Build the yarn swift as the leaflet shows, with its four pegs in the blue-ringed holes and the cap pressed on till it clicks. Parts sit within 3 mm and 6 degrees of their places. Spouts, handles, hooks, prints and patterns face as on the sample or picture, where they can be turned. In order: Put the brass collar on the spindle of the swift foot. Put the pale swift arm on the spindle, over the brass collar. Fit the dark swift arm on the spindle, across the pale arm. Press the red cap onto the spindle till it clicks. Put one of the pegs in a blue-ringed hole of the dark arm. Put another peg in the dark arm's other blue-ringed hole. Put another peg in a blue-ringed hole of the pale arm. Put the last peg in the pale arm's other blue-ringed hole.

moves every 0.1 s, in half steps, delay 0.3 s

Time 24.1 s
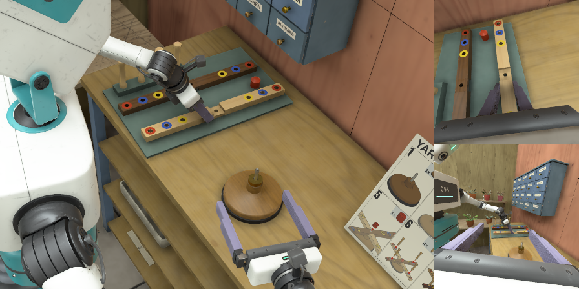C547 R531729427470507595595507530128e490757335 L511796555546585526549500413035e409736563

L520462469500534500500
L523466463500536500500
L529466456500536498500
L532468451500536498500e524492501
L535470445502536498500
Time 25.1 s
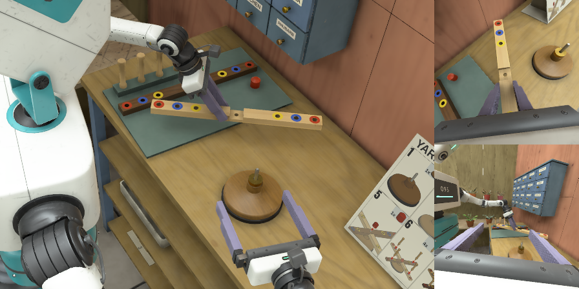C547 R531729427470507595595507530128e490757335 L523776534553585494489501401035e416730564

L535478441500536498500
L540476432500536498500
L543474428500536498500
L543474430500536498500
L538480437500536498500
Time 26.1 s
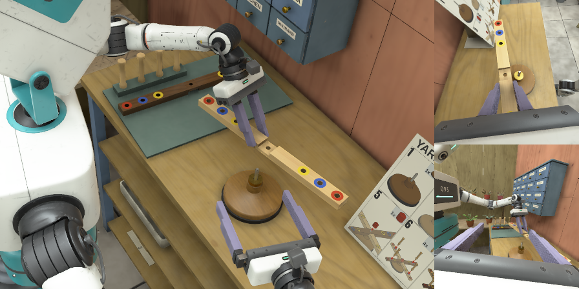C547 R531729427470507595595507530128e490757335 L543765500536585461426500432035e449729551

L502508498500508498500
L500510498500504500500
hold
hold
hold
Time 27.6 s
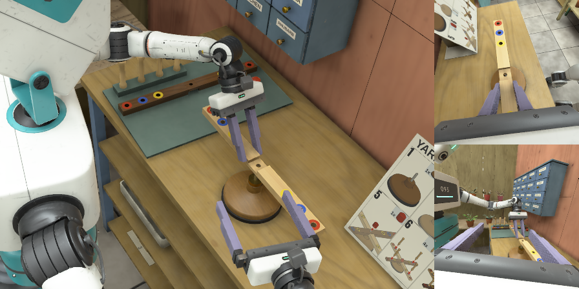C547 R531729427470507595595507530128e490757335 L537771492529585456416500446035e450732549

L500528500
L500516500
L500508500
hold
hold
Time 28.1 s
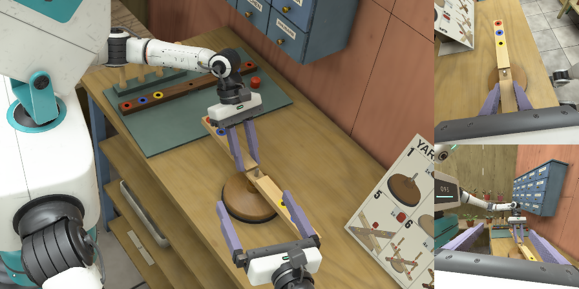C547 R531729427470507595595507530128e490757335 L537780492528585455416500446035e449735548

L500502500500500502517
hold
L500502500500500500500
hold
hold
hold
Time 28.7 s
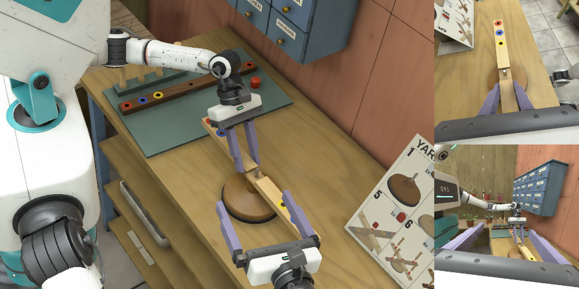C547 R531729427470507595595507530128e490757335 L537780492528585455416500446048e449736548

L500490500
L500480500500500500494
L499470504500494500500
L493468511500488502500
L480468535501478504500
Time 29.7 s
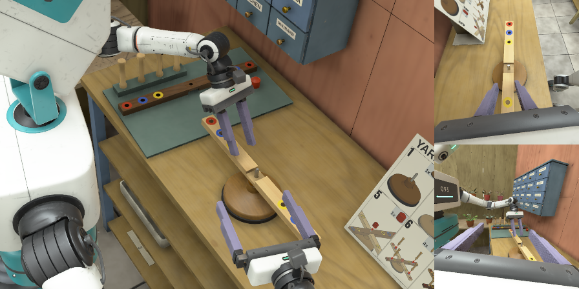C547 R531729427470506595595507530128e490757335 L532770501535586462427499431046e443732554

L466496563503464506500
L466500565502464504500
L466504567501464504500
L465506569501464506500
L463508573501464506500
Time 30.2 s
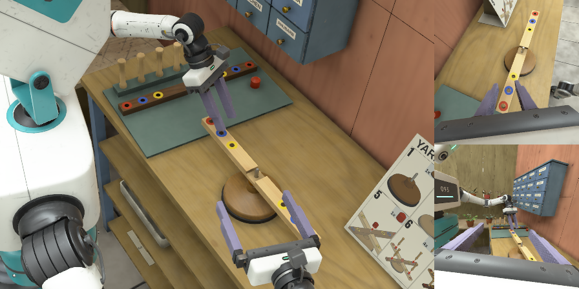C547 R531729427470506595595507530128e490757335 L522768519541588475453497412046e428728562

L461510576501466504500
L460514578501466504500
L460516580503464506500
L462518578503464506500
L461518576501464504500
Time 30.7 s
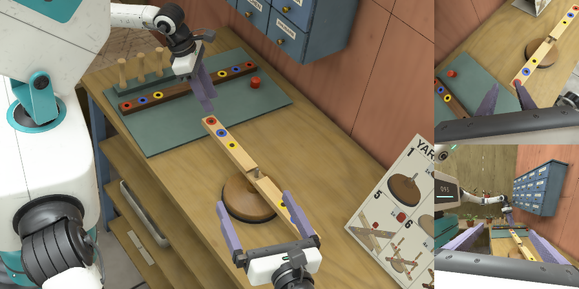C547 R531729427470506595595507530128e490757335 L512770540544589490485496401046e413725566

L458520580501468504500
L455520587502470504500
L455524589502468504500
L456526582501466504500
L464526567501468506500
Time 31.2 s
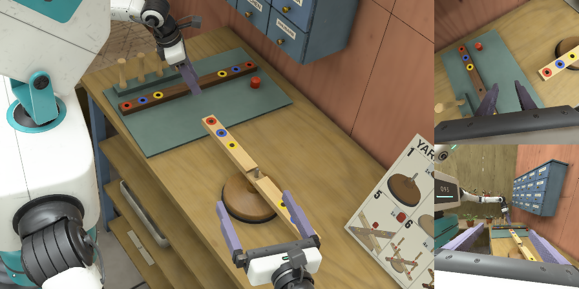C547 R531729427470506595595507530128e490757335 L501775562541591505518497402046e401720567

L472524550503470506500
L484520530502476504500
L492518515500484502500
L497516504500492500500
L500512500
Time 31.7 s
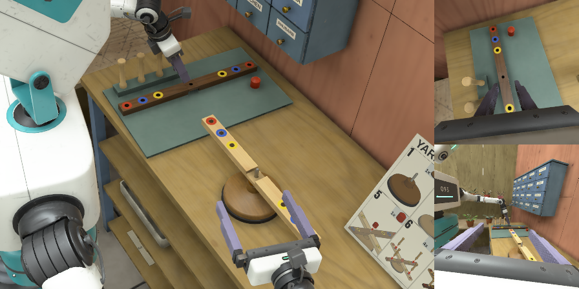C547 R531729427470507595595507530128e490757335 L492782580534593517546500411046e394718567

L500506498
hold
hold
hold
L502506500
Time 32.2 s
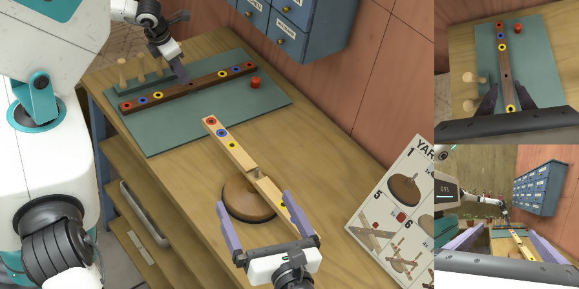C547 R531729427470507595595507530128e490757335 L491785581532593519551500414046e394718567

L502516502
L500532500
L500542500
L500546500
L500542500
L500532500
L502518500500500500460
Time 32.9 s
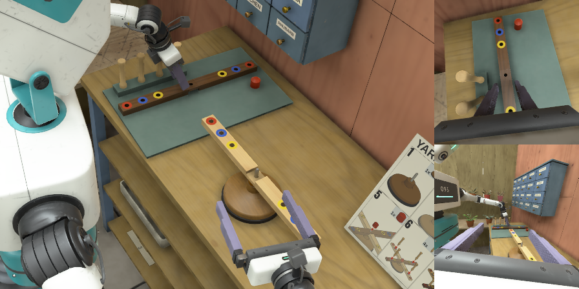C547 R531729427470507595595507530128e490757335 L492791581532593519551500414046e395720566

L500510500500500502460
L498504500500500502460
hold
L500500502500500500460
L500500500500500500490
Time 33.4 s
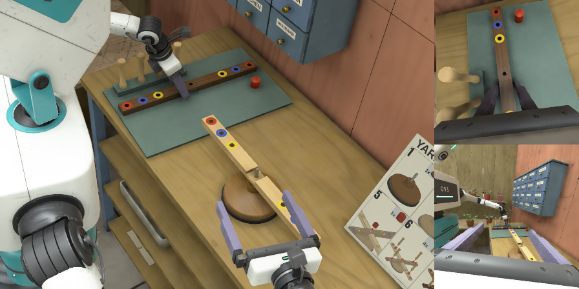C547 R531729427470507595595507530128e490757335 L492798581532593519551500414046e396723566

L500500500500500500490
L500500500500500500490
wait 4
L500490500
L500478500
L504456498
L507438489
L516426468
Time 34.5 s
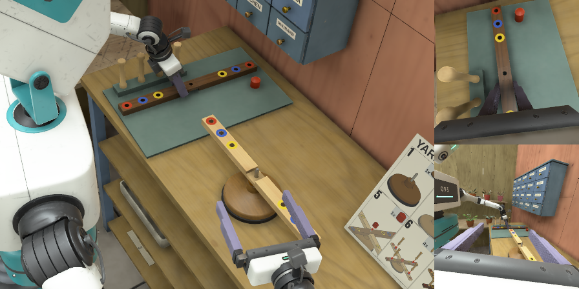C547 R531729427470507595595507530128e490757335 L491798581531593519551500414035e396723566

L523428447e517492504
L531438429500498498500e535500504
L536452419
L541466410
L542474408
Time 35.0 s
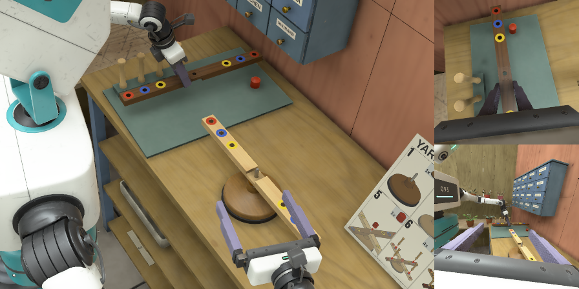C547 R531729427470507595595507530128e490757335 L494782575531593519551500414035e398720567

L542480408
L542482408
L542482406500500498500
L540482406
L540482406
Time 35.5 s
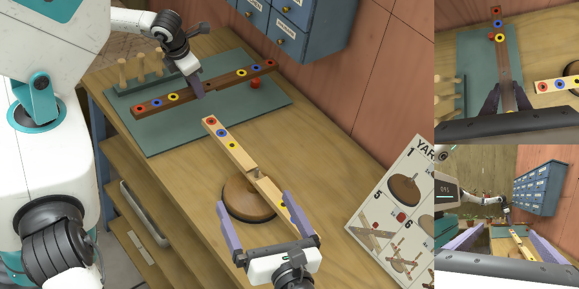C547 R531729427470507595595507530128e490757335 L505773551531593519552500415035e415725565

L542482408e592500460
L542482406e588476462
L542482406500500498500e580458465
L540482406e577452460
L540482408e574456452
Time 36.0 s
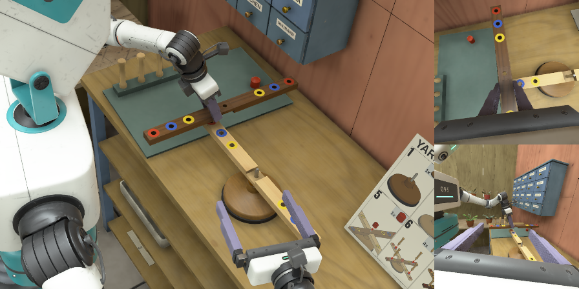C547 R531729427470507595595507530128e490757335 L516768525531593520553500415035e439729557

L540484408e573450444
L540488406500500498500e568462437
L541496410
L536506419
L525520442
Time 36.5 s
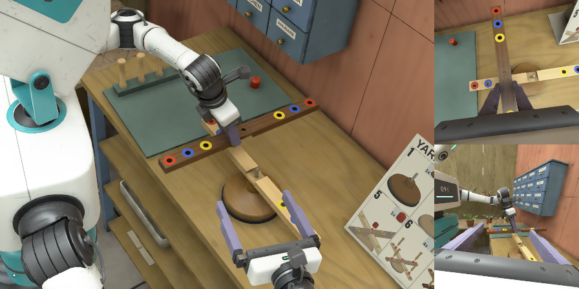C547 R531729427470507595595507530128e490757335 L526764499531593520553501415035e461717544

L514528468
L506526487
L501516496
L500506500500498500500
hold
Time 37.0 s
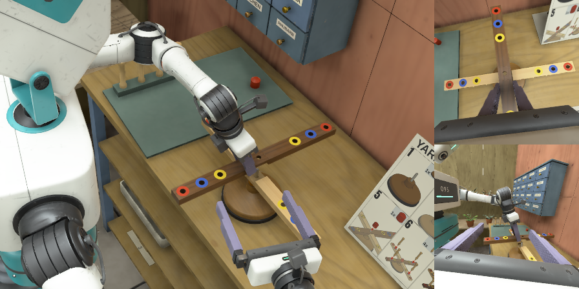C547 R531729427470507595595507530128e490757335 L534767481532593520553500415035e472716529

hold
hold
L500500500
L500504500
L500508500
L500508500500500500500
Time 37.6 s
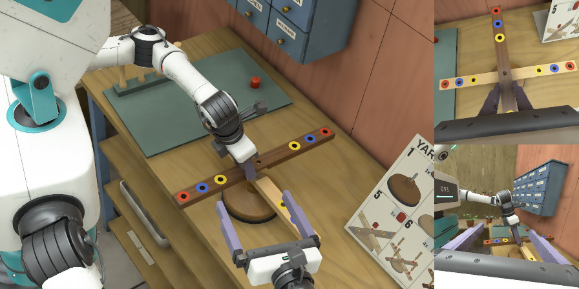C547 R531729427470507595595507530128e490757335 L534770480531593520554500416035e472718529

L500510500
L500510500
L500510500
L500510500
L500510500
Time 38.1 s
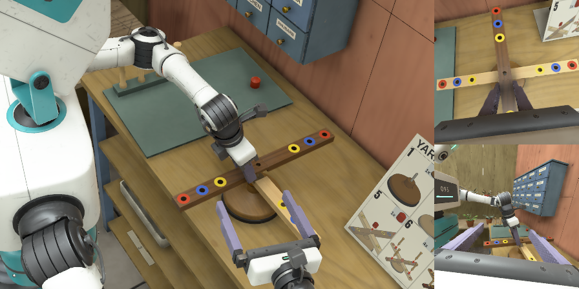C547 R531729427470507595595507530128e490757335 L534772480531593520554500416035e472719529

L500510500
L500510500
L500510500
L500508500
L500508500
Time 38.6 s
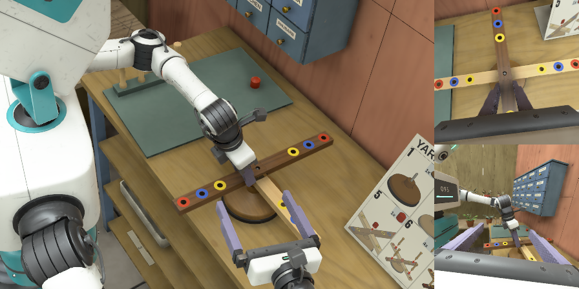C547 R531729427470507595595507530128e490757335 L535775480531593520554500416035e472720529

L500510500
L500510500
L500510500
L500510500
L498508500
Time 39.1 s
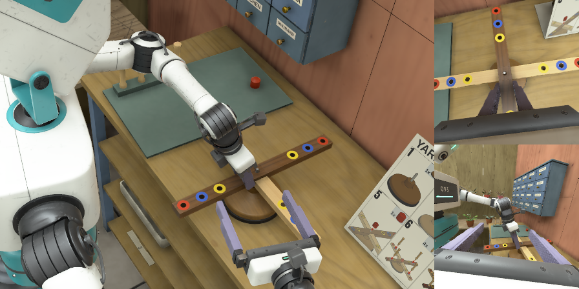C547 R531729427470507595595507530128e490757335 L535778480531593520554500416035e471722529

hold
hold
L500498500500500500517
hold
hold
L500500500
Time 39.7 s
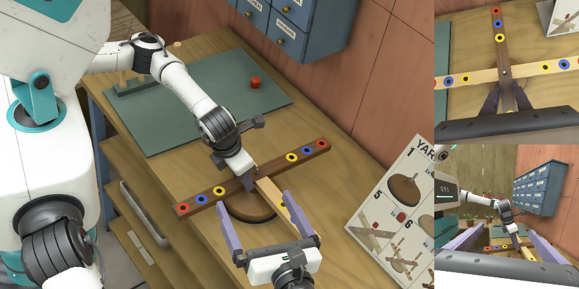C547 R531729427470507595595507530128e490757335 L534781480531593520554500416035e471723529

hold
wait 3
L500490500
L500478500
L501458508502500498500
L503446522503500496500
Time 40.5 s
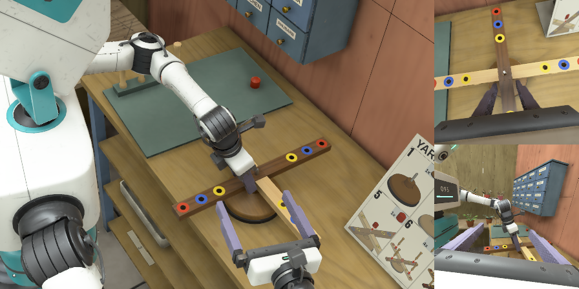C547 R531729427470507595595507530128e490757335 L534780480531593520554500416052e471723529

L505454554503498496500
L507472586505498493500
L509492604505498493500
L510506606505500493500
L508514606505500493500
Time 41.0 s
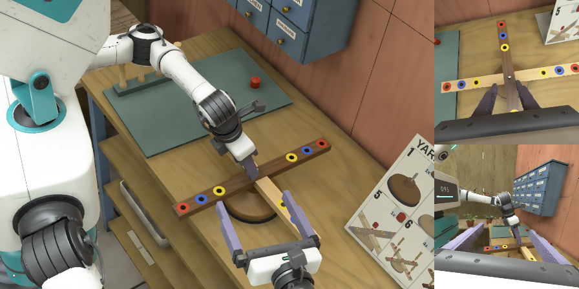C547 R531729427470506595595507530128e490757335 L535770486533592522554500416052e470718532

L502518607505498493500
L494520606505498493500
L487518603505498491500
L479518602507498491500
L471518601507498493500
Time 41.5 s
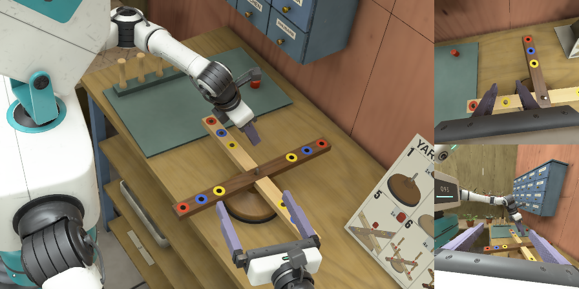C547 R531729427470506595595507530128e490757335 L538771515539588526555500417052e456718548

L462520598505498493500
L456518594505500491500e412494538
L454518593505500491500
L460516594507498493500
L474518596507498493500
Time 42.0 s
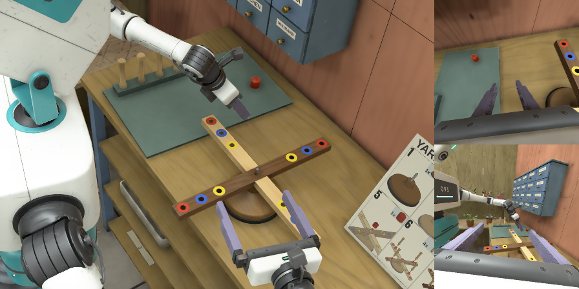C547 R531729427470506595595507530128e490757335 L531776543545584531557500418052e436720560

L493516602507498491500
L525512596505498491500
L553510584505498491500
L572508569505498493500
L574508559505500495500e558508484
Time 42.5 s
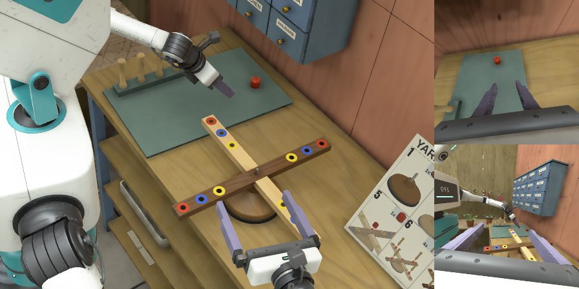C547 R531729427470506595595507530128e490757335 L524781569551578536557500418052e417719566

L560510543503500496500e553506485
L542514527503498496500e539508487
L522516511
L508512501
L502508500500500498500
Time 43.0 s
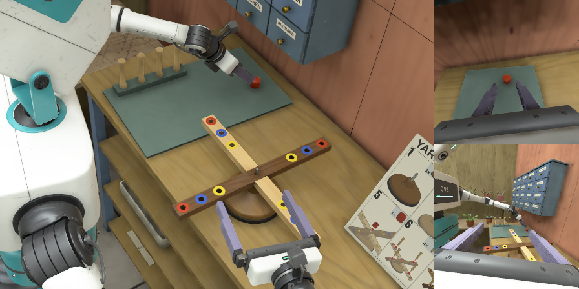C547 R531729427470507595595507530128e490757335 L540784588555573540558500419052e429722563

hold
hold
hold
L502504502
L507510507
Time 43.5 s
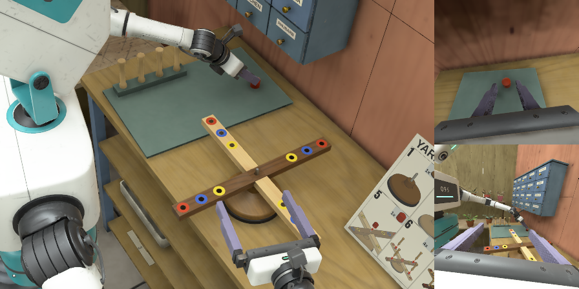C547 R531729427470507595595507530128e490757335 L543787589556572541559500419052e431724562

L516522514
L522530517
L520534518
L518530514
L513522510
L509514507502500500460
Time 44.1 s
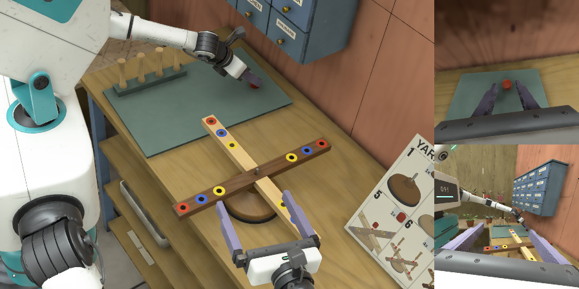C547 R531729427470507595595507530128e490757335 L546791592556572541559500419052e435725560

L504508501502500500460
L500504500500500500460
L500502500500500500463
hold
hold
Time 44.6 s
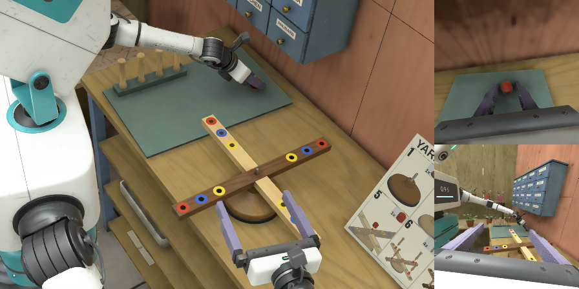C547 R531729427470507595595507530128e490757335 L549797595556572541559501419037e440728557

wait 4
L500492500
L496480497
L482468486500504500500
L466464472500508500500
L453470448498514500500
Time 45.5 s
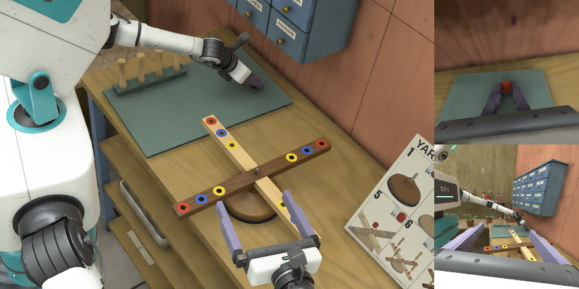C547 R531729427470507595595507530128e490757335 L549796595556572541558501419028e440728557

L450476424498516500500
L464478408500516500500
L483476397500516500500e477486509
L496476394498516500500
L504474393498514500500
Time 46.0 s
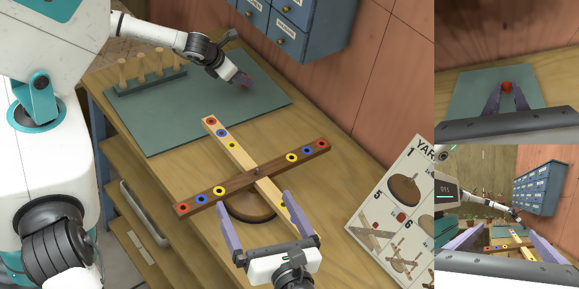C547 R531729427470506595595507530128e490757335 L540788583560572536551500414028e426724564

L508474392500514500500
L510472394500514502500
L510472394500516500500
L510472394498516500500e537494489
L510472394500516500500e539492489
